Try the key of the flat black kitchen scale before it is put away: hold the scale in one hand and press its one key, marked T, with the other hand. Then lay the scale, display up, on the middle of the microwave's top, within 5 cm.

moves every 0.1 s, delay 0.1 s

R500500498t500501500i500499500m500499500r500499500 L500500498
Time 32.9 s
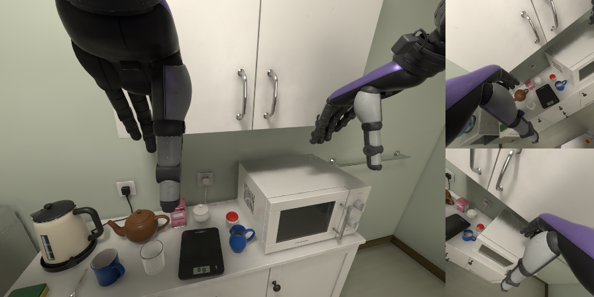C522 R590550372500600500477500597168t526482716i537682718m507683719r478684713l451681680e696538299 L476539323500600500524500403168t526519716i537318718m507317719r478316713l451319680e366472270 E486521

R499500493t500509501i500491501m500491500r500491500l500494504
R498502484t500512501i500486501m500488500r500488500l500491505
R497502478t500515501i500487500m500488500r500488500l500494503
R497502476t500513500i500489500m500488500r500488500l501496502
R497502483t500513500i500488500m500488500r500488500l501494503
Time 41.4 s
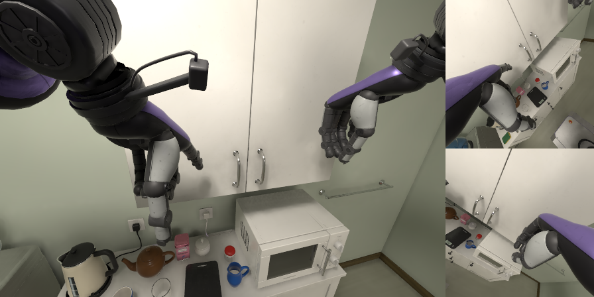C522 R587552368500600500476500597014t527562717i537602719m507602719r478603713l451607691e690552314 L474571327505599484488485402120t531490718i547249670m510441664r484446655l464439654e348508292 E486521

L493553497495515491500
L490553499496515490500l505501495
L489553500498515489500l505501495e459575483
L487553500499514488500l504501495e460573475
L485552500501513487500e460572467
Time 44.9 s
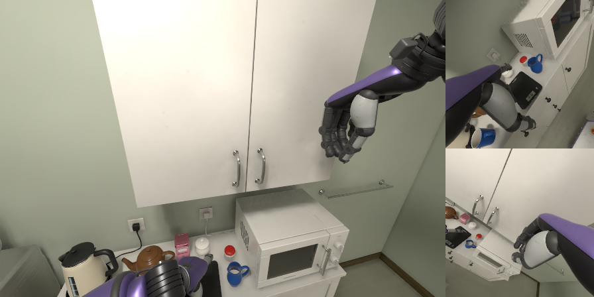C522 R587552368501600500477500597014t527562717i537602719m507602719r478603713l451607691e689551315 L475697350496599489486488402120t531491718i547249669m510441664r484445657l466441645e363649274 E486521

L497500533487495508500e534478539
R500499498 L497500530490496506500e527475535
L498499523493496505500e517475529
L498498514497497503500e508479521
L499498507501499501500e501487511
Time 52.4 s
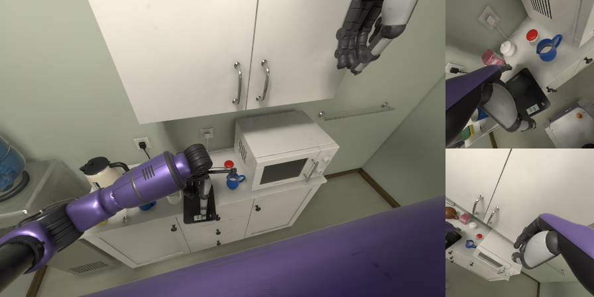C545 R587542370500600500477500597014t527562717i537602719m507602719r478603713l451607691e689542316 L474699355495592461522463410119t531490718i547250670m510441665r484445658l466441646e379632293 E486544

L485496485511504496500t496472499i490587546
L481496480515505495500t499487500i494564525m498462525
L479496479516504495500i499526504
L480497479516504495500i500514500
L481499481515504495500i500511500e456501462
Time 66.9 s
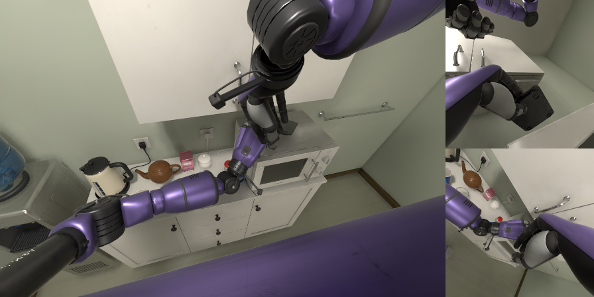C545 R536592349540591490475521594014t527562717i537602720m507602719r478603713l451607691e634497347 L564633415562511578488599495008t527437717i537402720m507405719r478407712l451405691e409633299 E486544

L526494526495499505500
L520499522495499504500
L514504517496499503500
L509507513496499503500
L506508509495498502500
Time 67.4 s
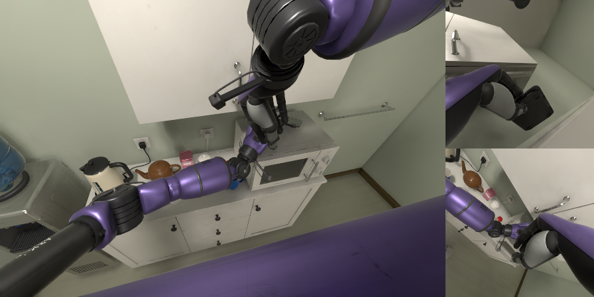C545 R536592349540591490475521594014t527562717i537602720m507602719r478603713l451607691e634497347 L576634428561523576481597486008t527437717i537402720m507405719r478407712l451405691e424625305 E486544

L503508504495498501500
L500510498495499501500
L498510494495498501500
L497511493494498501500
L497512491494499500500e499503498
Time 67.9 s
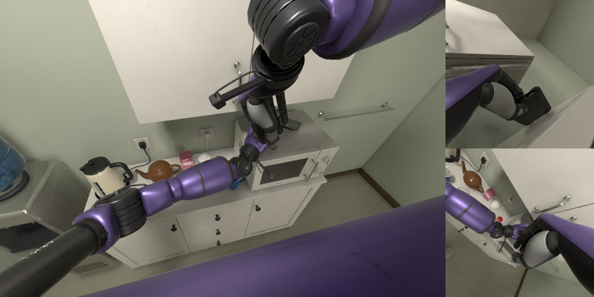C545 R536592349539591490475521594014t527562717i537602720m507602719r478603713l451607691e634497346 L577640430558533574478594475008t526439718i537404719m507405718r478407712l451405691e426627303 E486544

L496512492493499500500m501508496r501504499l501501500e497498502
L497512492493499501500e497493505
L499508493495499501500i499516493m501507497r501503499e499493505
L500504494497500500500e501495504
L500503496498500501500
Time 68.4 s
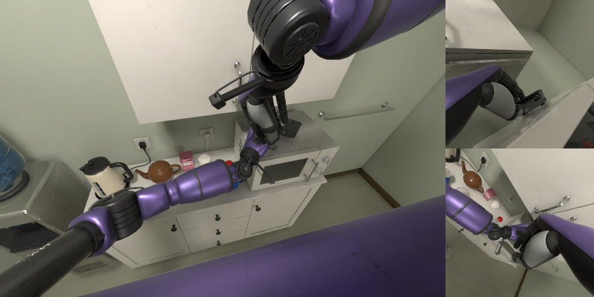C545 R536592349539591490475521594014t527562717i537602720m507602719r478603713l451607691e634497346 L575647427556541572478591465008t525442719i537408717m508406717r478407712l452406691e423629302 E486544

L500500497
Lt499463487i498514495m500506498
hold
L500499498497501501500t499472491i499511496m500504499r500503499
L500500498t500491497i500504498m500502499r500501500
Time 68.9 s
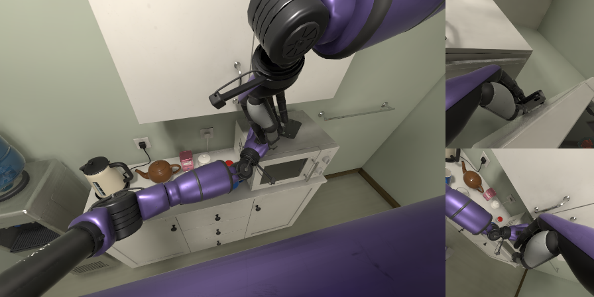C545 R536592349539591490475521594014t527562717i537602720m507602719r478603713l451607691e634497346 L575647427556542572478591465009t524442719i536408718m507406717r478407712l452406691e423629302 E486544

L500500498t500501500i501499500m500499500r500499500l500499500
Lt500501500i501498500m500498500r500498500l500497500
Lt500501499i500496500m500496500r500496500l500496500
Lt501503500i500496500m500496500r500495500l500495500
Lt502504499i500488501m500489501r500487500l498485500
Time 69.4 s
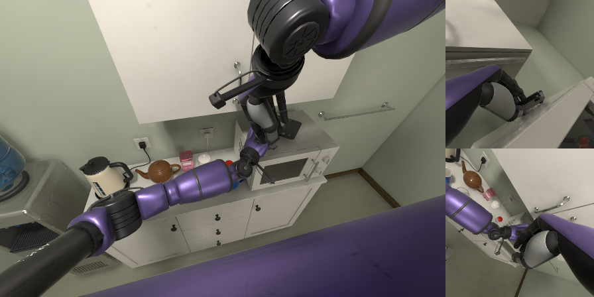C545 R536592349539591490475521594014t527562717i537602720m507602719r478603713l451607691e634497347 L575648427556543571477590463015t524445719i537405717m507403717r478404712l452403691e423629302 E486544

L499498495t502503499l500489500
L497499492t503502499i500492501m500493501r500492501l500490500
L495499489t502500500i499497501
L493499488m500499501
L493499487
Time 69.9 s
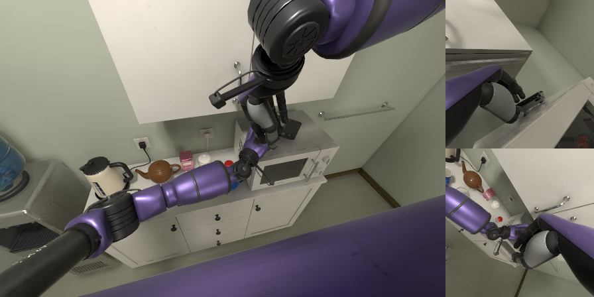C545 R536592349539591490475521594014t527562717i537602720m507602719r478603713l451607691e634497347 L573648425556544571477590462027t527445717i537392719m507393718r478391713l452388691e420630301 E486544

L493499486
L492499486t501500500
L493498486t500501500
L493498486
L492497486t499500500
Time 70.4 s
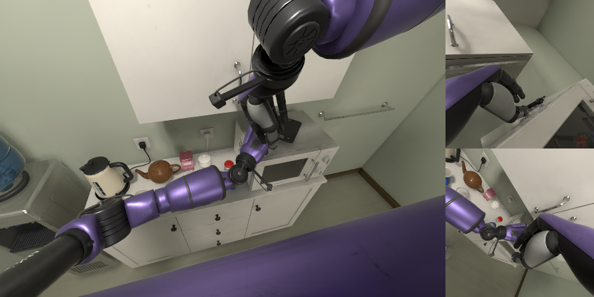C545 R536592349539591490475521594014t527562717i537602720m507602719r478603713l451607691e634497347 L569648418555544571477590462026t527445717i537392719m507392719r478391713l452388691e414634298 E486544

L491495483e488500499
L489492480e484500499
L487488476e480501497
L485486472e476502496
L483483469e474501495
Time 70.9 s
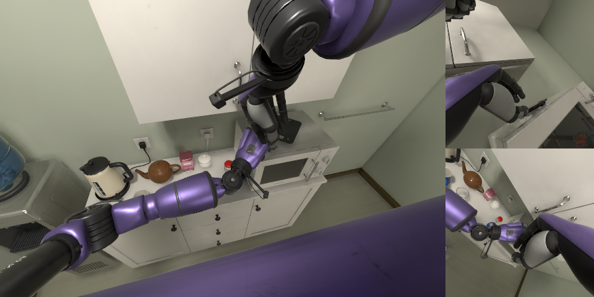C545 R536592349539591490475521594014t527562717i537602720m507602719r478603713l451607691e634497347 L563645407555544571477590462027t526445717i537392719m507392719r478391713l452388691e404636295 E486544

L483484469e474499495
L487486476e481498497
L492491484e488498499
L497495493e495498501
Le499498502
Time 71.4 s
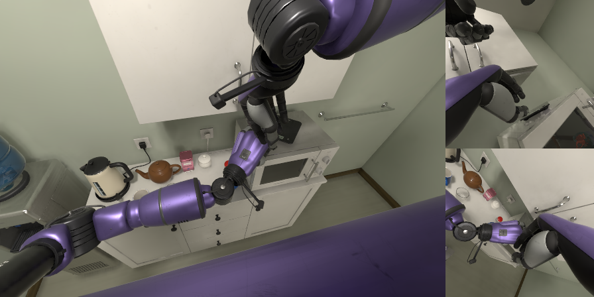C545 R536592349539591490475521594014t527562717i537602720m507602719r478603713l451607691e634497347 L555639395555544571477590462027t526445717i537392719m507392719r478391713l452388691e392637292 E486544

L501498499
hold
hold
hold
hold
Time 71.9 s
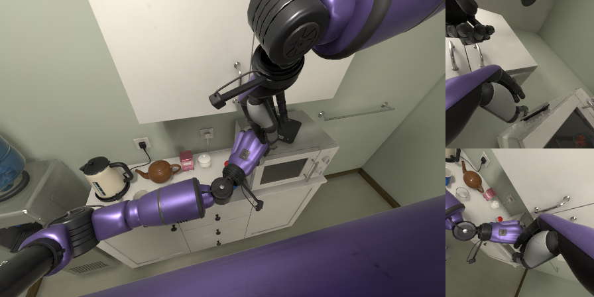C545 R536592349539591490475521594014t527562717i537602720m507602719r478603713l451607691e634497347 L555639395556544571477590462027t526445717i537392719m507392719r478391713l452388691e391637292 E486544

hold
hold
hold
hold
hold
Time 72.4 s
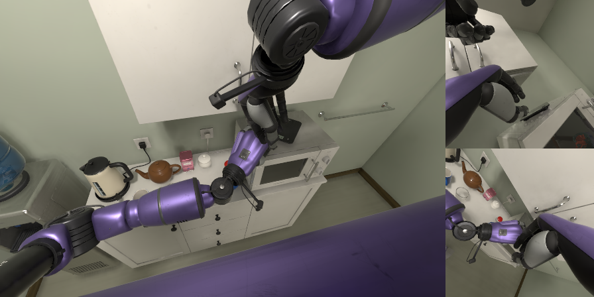C545 R536592349539591490475521594014t527562717i537602720m507602719r478603713l451607691e634497347 L555639395556544570477590462027t526445717i537392719m507392719r478391713l452388691e391637292 E486544

done
